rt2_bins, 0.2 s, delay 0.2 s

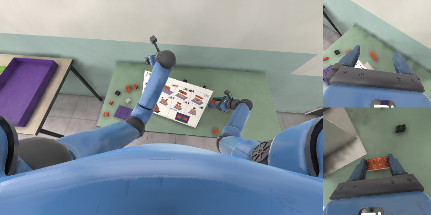R 512 -365 51, 45 53 -72, 76 -65 0, 62. L 647 39 343, 72 26 -65, 34 -94 0, 94. Base. Camera 90 0 891, 41 0 -91, 0 -100 0

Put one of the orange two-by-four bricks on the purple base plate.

0 149 124 138 134 121 129 113 128 128 128 128 128 128 0 128 128 128
